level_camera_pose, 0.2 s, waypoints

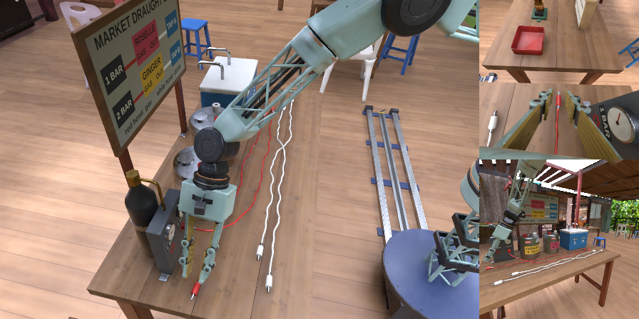R -106 755 389, -17 85 -50, -94 1 34, 33. Camera 851, 1 68 73, 100 -1 0
R473689347483585450406501534033

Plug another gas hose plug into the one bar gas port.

R473689347483582446405500530033
